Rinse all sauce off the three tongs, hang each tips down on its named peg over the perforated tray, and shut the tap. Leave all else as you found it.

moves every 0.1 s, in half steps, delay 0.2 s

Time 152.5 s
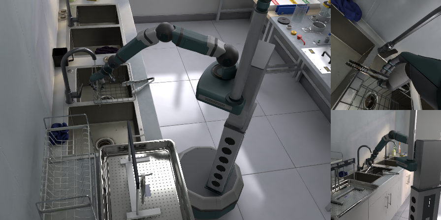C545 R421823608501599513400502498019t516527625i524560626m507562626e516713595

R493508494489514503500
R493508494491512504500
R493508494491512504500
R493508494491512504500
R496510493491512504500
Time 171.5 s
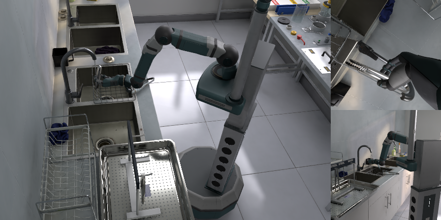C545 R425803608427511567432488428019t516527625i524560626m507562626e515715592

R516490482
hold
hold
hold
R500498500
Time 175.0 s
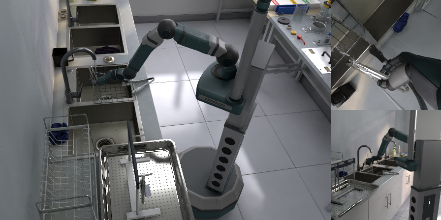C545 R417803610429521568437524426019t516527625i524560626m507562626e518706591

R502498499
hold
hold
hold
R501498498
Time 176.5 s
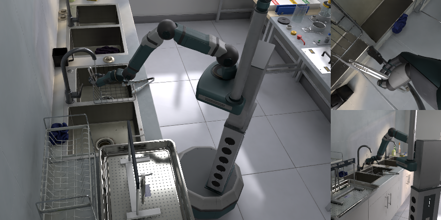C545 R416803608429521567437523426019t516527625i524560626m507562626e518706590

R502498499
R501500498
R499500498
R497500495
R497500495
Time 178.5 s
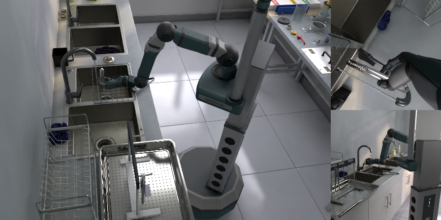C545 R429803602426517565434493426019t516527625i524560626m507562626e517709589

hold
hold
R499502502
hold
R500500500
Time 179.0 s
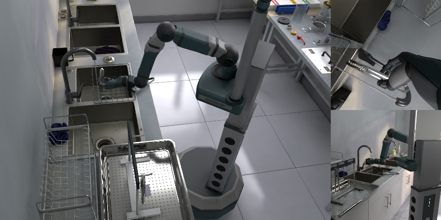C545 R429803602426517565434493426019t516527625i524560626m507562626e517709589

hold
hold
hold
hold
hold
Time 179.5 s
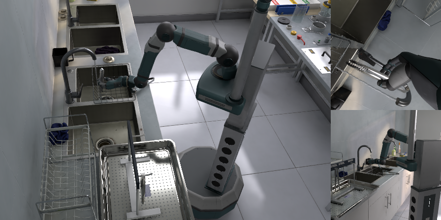C545 R429803602426517565434493426019t516527625i524560626m507562626e517709589

hold
hold
hold
hold
hold
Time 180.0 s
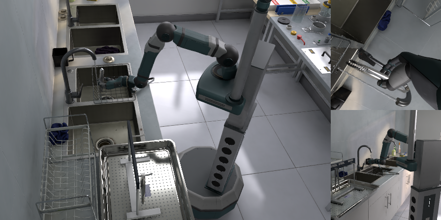C545 R429803602426517565434493426019t516527625i524560626m507562626e517709589

hold
hold
R523492477498496499500
R549486452495492496500
R572478435491490493500
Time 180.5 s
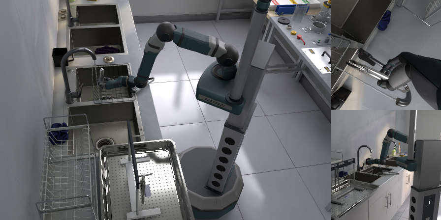C545 R430803602425517564434493425019t516527625i524560626m507562626e517709589

R585476427491488493500
R592474424492486491500
R593474422492486491500
R587476414491482493500
R577480405493480494500
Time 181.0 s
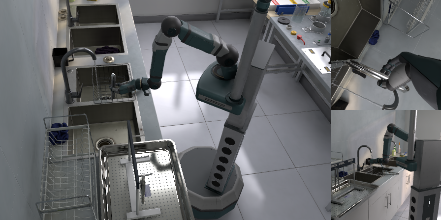C545 R451797583420527554442491419019t516527625i524560626m507562626e522696580

R563482397497476495500
R552484390497474497500
R545486384499474498500
R544488383500472500500
R545488384500472500500
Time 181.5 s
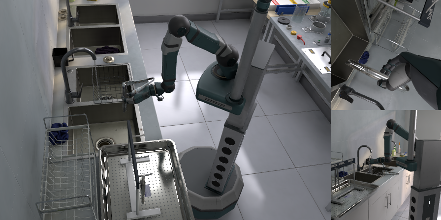C545 R469792555412532536459490409019t516527625i524560626m507562626e530686566

R551488386500472500500
R559488388500472500500
R564488391498472499500
R569488395498472499500
R573486398500472500500
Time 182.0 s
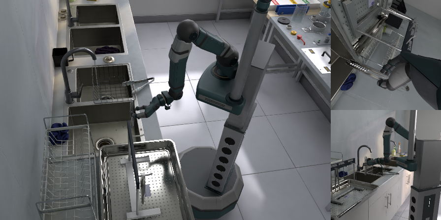C545 R482789524406533512484490402019t516527625i524560626m507562626e538683551

R571484397500472500500
R567482394500472500500
R562478391500472500500
R556476389500474500500
R553474388500476500500
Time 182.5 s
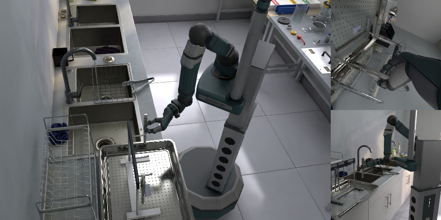C545 R500785496406533488509490401019t516527625i524560626m507562626e551679539

R551472388498476499500
R554472391498478499500
R557474394500478500500
R555476410500480500500
R549480431500486500500
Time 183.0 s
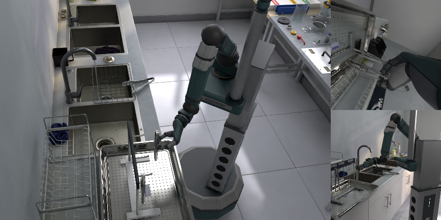C545 R514778466411533468530490405019t516527625i524560626m507562626e564676532

R529490463500492500500
R512496487
hold
hold
hold
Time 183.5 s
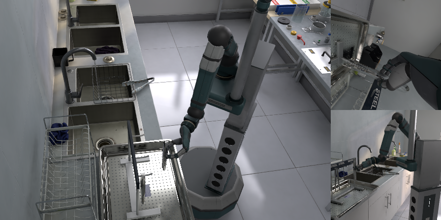C545 R522775453414533460539490408019t516527625i524560626m507562626e570675530

hold
R500500500500500500500
hold
hold
hold
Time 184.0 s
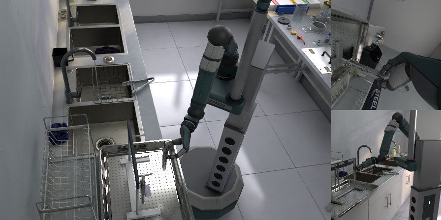C545 R522775453414533460539490408019t516527625i524560626m507562626e570675530

hold
R494512498
R487524496498502499500
R479534494498504499500
R475540493500504500500
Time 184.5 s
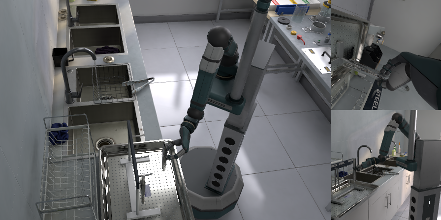C545 R521777453414533461538490408019t516527625i524560626m507562626e569676529

R479536494
R483528495500502500500
R490514497
hold
R501500502
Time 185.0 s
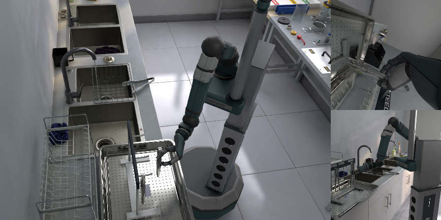C545 R515786451413533463536490407019t516527625i524560626m507562626e564684524

hold
hold
hold
hold
hold
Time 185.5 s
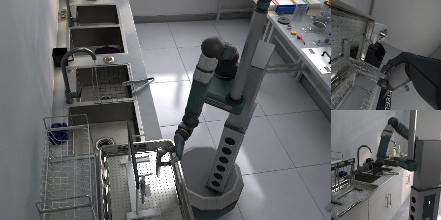C545 R515786451413533463536490407019t516527625i524560626m507562626e564685523

hold
hold
hold
hold
hold
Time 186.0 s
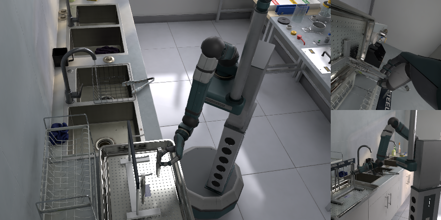C545 R515786451413533463536490407019t516527625i524560626m507562626e564685523

hold
R498498499
R486498498501502498500
R472500496502504499500
R466500495502504501500
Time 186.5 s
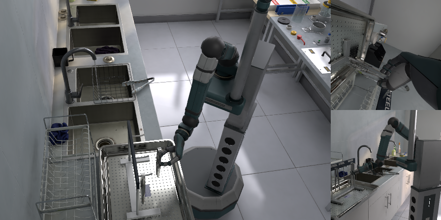C545 R515786451413533463535490407019t516527625i524560626m507562626e564685523

R464500494500504500500
R467500493500504500500
R471502494500504500500
R471502494500504500500
R471502494500504500500
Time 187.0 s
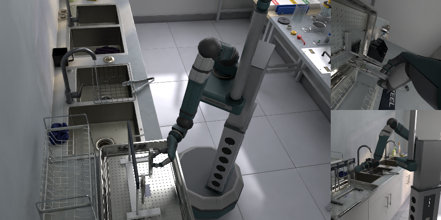C545 R506786449412533467531491406019t516527625i524560626m507562626e561686524

R471500494500504500500
R473502494500504500500
R478510496
R484514498500502500500
R492520500
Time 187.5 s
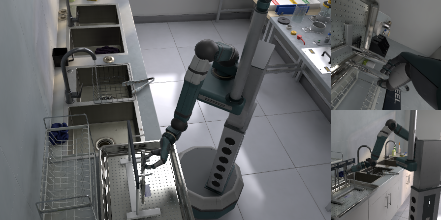C545 R498787448411533470528491404019t516527625i524560626m507562626e558689524

R498520499
R502520501
R502522501
R500518500
R500514500
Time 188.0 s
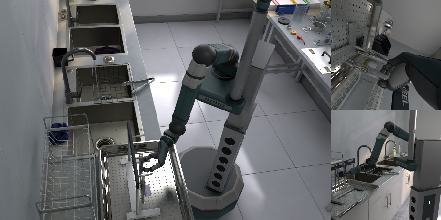C545 R497792448410534471527491404019t516527625i524560626m507562626e556693522

hold
R501502502
hold
hold
hold
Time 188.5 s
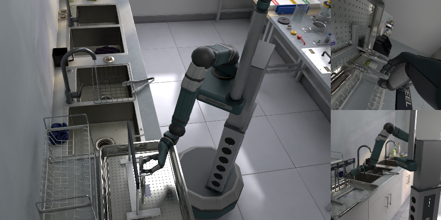C545 R497795448410533471527491404019t515527625i524560626m507562626e555696521

hold
hold
hold
hold
hold
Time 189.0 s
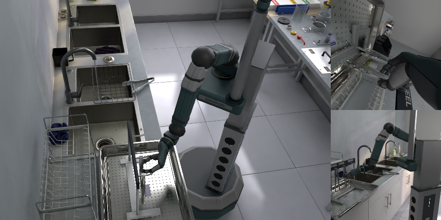C545 R497795448410534471527491404019t515527625i524560626m507562626e555696521

hold
hold
hold
hold
hold
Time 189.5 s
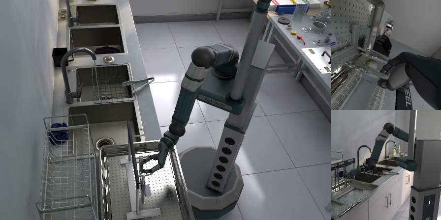C545 R497795448410534471527491404019t515527625i524560626m507562626e555696521

hold
hold
hold
hold
hold
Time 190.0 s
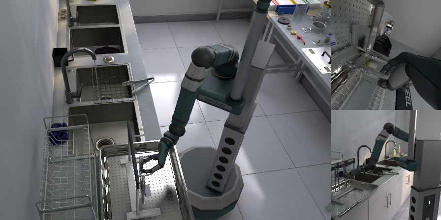C545 R497795448410534471527491404019t515527625i524560626m507562626e555696521

hold
hold
hold
hold
hold
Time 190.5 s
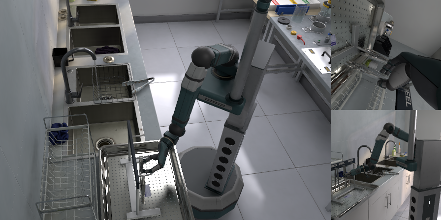C545 R497795448410534471527491404019t515527625i524560626m507562626e555696521

hold
hold
hold
hold
hold
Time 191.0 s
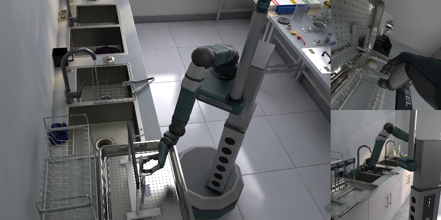C545 R497795448410534471527491404019t515527625i524560626m507562626e555696521

hold
hold
hold
hold
hold
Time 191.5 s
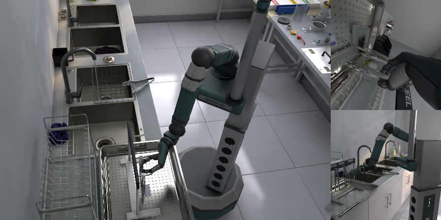C545 R497795448410534471527491404019t515527625i524560626m507562626e555696521

hold
hold
hold
hold
hold
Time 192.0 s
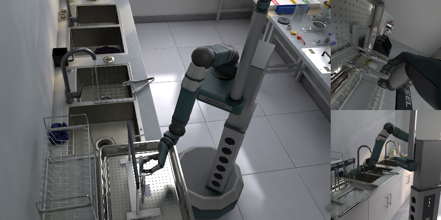C545 R497795448410534471527491404019t515527625i524560626m507562626e555696521

hold
hold
hold
hold
hold
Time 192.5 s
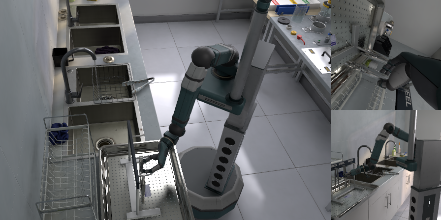C545 R497795448410534471527491404019t515527625i524560626m507562626e555696521

hold
hold
hold
hold
hold
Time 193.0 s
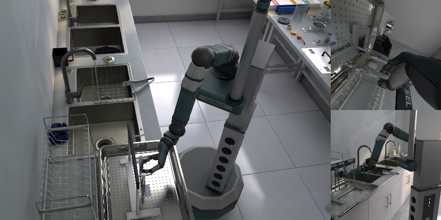C545 R497795448410534471527491404019t515527625i524560626m507562626e555696521

hold
hold
hold
hold
hold
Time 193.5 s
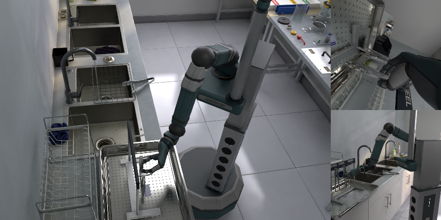C545 R497795448410534471527491404019t515527625i524560626m507562626e555696521

hold
hold
hold
hold
hold
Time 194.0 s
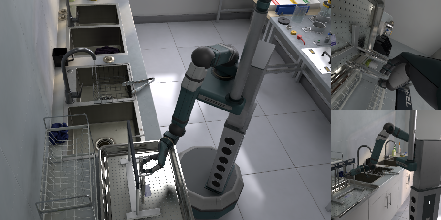C545 R497795448410534471527491404019t515527625i524560626m507562626e555696521

hold
hold
hold
hold
hold
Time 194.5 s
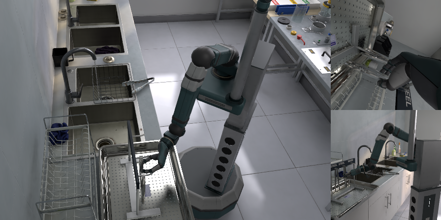C545 R497795448410534471527491404019t515527625i524560626m507562626e555696521

hold
hold
hold
hold
hold
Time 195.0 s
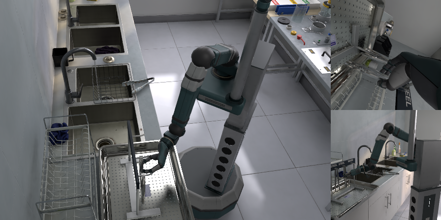C545 R497795448410534471527491404019t515527625i524560626m507562626e555696521

hold
Rt500501500i500499500
Rt500501500i500499500m500499500
Rt500498500i500502500m500502500
Rt500496500i500504500m500504500
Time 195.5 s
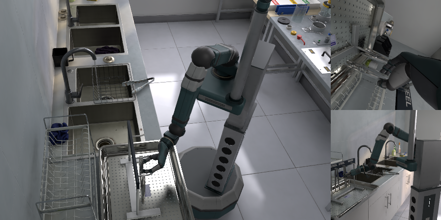C545 R497795448410534471527491404019t515527625i524560626m507562626e555696521

Rt501492499i501512499m500511499
Rt501485499i501520499m500518499
Rt501485499i500519498m499517499
Rt501493500i498510499m500507500
Rt500502500i498500500m500499500
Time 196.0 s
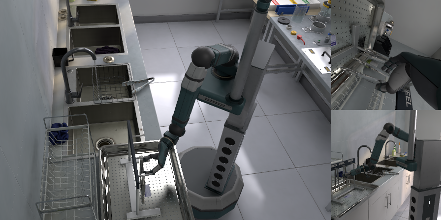C545 R497795448410534471527491404049t515514624i526577625m507578625e555696521

Rt500505500i499496501
hold
Rt500502500
R506500502
R520500504500498500500
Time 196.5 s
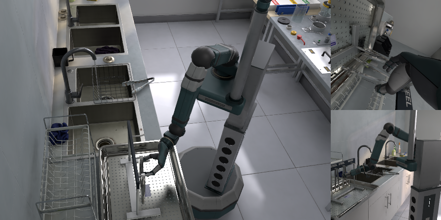C545 R497795448410534471527491404052t515513624i524580625m507580625e555696521

R533500507500496500500
R545500511500494500500
R547498518
R545498532499496498500
R530494554500502494500
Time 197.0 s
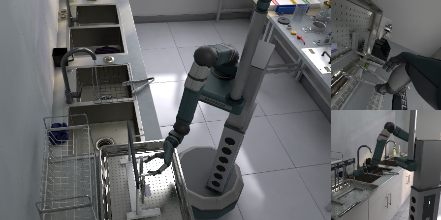C545 R505795449411534468531491405051t515514624i524579625m507580625e557694520

R500490587501512488500
R479488610501520484500
R476488620501522482500
R476488622500524479500
R468490620498528479500
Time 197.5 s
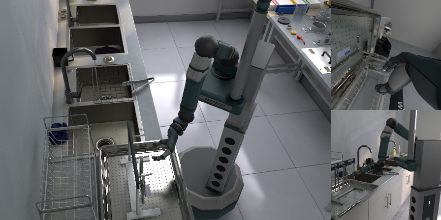C545 R507793471413543476521488403051t515514624i524579626m507580625e558686526

R456494618494532476500
R442498615491538473500
R431500609489540472500
R426504606487542473500
R426506606482544474500
